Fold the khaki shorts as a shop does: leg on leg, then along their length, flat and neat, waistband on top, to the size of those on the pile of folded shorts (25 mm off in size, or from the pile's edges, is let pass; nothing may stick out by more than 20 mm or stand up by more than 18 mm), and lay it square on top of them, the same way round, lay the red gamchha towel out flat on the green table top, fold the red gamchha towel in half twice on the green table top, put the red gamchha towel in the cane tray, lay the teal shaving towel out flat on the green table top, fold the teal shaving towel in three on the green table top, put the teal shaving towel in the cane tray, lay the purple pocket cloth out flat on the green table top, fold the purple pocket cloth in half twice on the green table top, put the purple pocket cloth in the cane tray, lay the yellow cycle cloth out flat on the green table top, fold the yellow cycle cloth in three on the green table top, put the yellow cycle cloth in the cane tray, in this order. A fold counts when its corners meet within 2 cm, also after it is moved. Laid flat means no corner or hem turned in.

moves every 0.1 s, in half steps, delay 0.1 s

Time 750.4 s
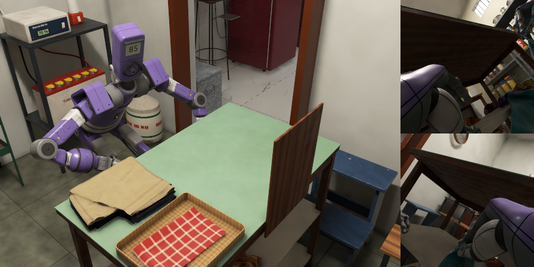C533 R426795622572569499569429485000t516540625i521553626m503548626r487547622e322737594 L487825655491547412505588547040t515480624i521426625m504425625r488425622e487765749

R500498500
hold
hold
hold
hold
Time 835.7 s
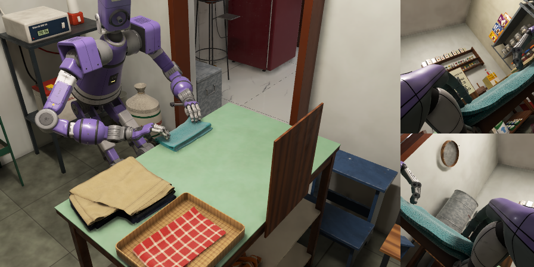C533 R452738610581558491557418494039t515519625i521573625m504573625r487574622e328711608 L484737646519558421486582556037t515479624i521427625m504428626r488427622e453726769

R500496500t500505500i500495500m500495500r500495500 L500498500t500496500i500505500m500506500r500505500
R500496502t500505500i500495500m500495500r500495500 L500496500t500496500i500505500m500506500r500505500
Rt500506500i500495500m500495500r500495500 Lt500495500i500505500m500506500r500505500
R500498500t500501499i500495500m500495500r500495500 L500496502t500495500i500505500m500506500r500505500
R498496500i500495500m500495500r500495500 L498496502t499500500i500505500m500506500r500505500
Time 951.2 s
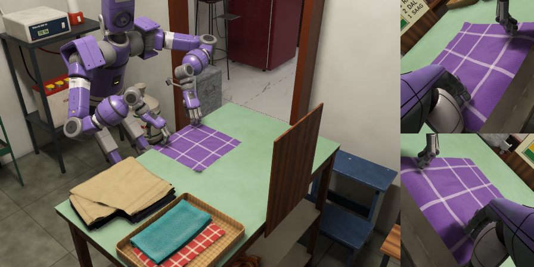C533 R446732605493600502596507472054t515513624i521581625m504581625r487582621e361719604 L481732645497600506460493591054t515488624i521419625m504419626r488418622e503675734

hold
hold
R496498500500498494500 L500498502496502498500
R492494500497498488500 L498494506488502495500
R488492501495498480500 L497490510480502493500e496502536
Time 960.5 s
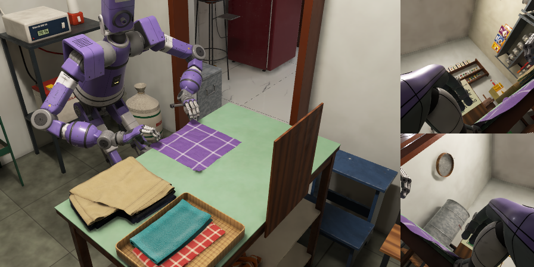C533 R444734602587547486548412501033t514521624i521569625m504569625r488570622e320716619 L483734647524548416495587549034t515479625i521430625m504431625r488430621e487699764

Rt496510499
R502496498 L506496498498500498500t492488497
R502494498498500498500t496511498 L506494498498500496500
R502490498496500496500 L506490498t493487497
R502486496t497512497 L506486498496500494500
R502484496496500496500 L506484498t493485497
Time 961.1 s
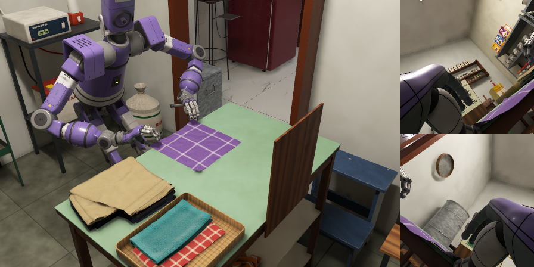C533 R444734602587547486547412502035t515519625i521569625m504569625r488570622e320716619 L483733647524547415496588548036t515482625i521430625m504431625r488430621e487699764

R502484498496500496500t496515497 L506486498496500494500t492483496
Rt495517497 Lt492480496
Rt495519496 Lt492478495
R500488498t495521496 L506490500t492477495
Rt495522495 Lt492475494
Rt495523495 Lt492474494
R498490500t495524495 L504492500t492473493
R496494500t495525494 L500494502498498496500t492472493
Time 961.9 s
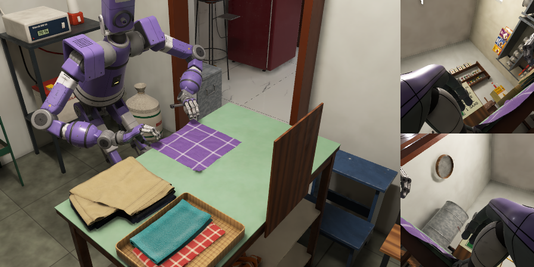C533 R444733602588546485547412502037t515517625i521569625m504569625r488570622e320716619 L483733647525546415497588547037t516483625i521430625m504431625r488430621e487699764

R494496502t495526494 L498496504t492471492
R492496504t496526493 L496496506t493472492
R492492504 L496494506t493473492
R492488504t497523493 L496488504t494474492
R494482502 L498482504
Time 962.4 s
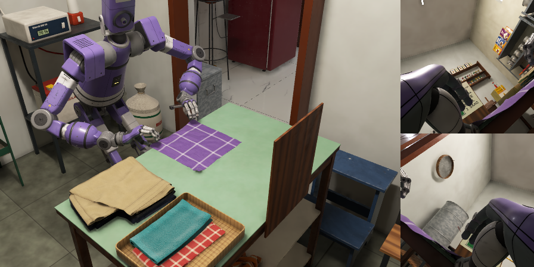C533 R443735603588546485546411503032t513522625i521569625m504569625r488570622e320716620 L482735647525546415497589546032t513477625i521430625m504431625r488430621e486700764

R496480502 L498478504t496475492
R496480502t499524493
L498478506t497474492
Rt499527493
Rt499527492 L498480506
Rt499528492 Lt498472491
R494486504 L498482506
R494488504t500529492 L496486506
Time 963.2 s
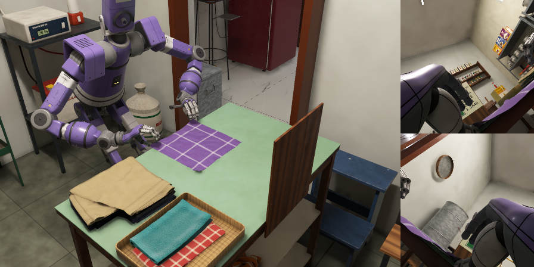C533 R444734602588546485546411503034t513520625i521569625m504569625r488570622e319716620 L482734647525546415497589546034t513479625i521430625m504431625r488430621e486700764

R494494504t500529491 L496490506t498471491
R494498504t501530491 L496496506
R494500504 L496498506t499472491
R496500502 L498498504
R496498502 Lt500475491
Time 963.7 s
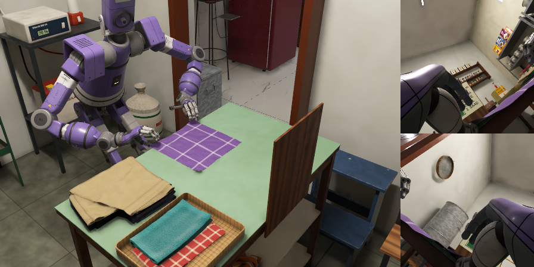C533 R443735603588545485546411503029t513525624i521569625m504569625r488570622e320716620 L482736647526545414497589546028t512474624i521430625m504431625r488430621e486701764

Rt503525492 Lt501477492
Rt503524492 Lt501478492
Rt503523493
Rt503522493 Lt501479493
R496492504t504522493 L496492504t502479493
R494492506t504521493 L494492506t502480493
R494490506 L492490506t502480494
R494488506t504520494 L492488506
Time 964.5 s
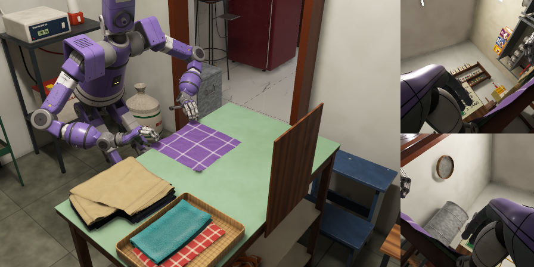C533 R443736603588545485546411503028t513526624i521569625m504569625r488570622e319716620 L482735647526545415497589546029t513474624i521430625m504431625r488430621e486701764

R494484506t505520494 L494484506t503480494
R492482506t505520494 L494484506t503480494
R492492504t502505498 L494482506
R498500500t498486504 L496498506t500501500
R502500498t498482505 L500500502t499515504
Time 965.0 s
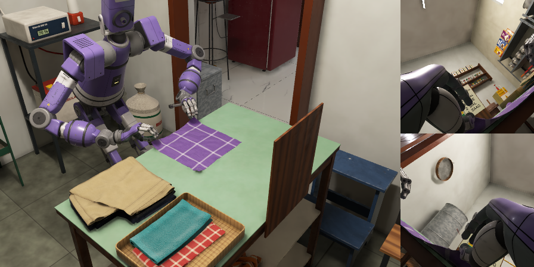C533 R442732604588544485545411504012t517542620i521569625m504569625r488570622e318715620 L481732648526544414498589545011t516457619i521430625m504431625r488430621e486699765

R502496498t498485504 L500498500t499518505
R500496500 L500496500
hold
hold
R502500498 L502502498
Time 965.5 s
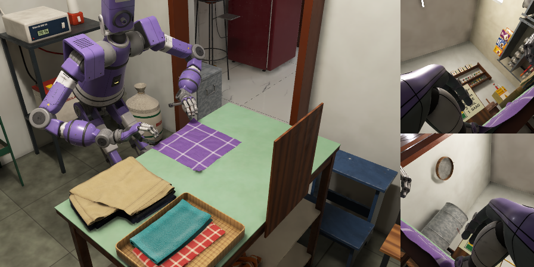C533 R442732603588545485546411503030t515525625i521569625m504569625r488570622e318715620 L482731648526545414498589546030t515475624i521430625m504431625r488430621e486699765

R504500496 L504502496
R508500494 L508500494
R510500491 L510498491e508496492
R510498491 L510500491
R508500494 L508500494
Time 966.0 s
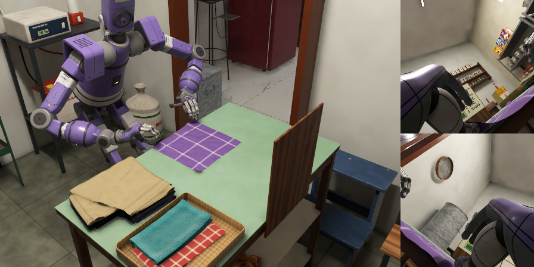C533 R444732602588545485546411503030t515524625i521569625m504569625r488570622e320716619 L483731646526545414498589546030t515475624i521430625m504431625r488430621e487699764

hold
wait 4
R500498500
hold
hold
hold
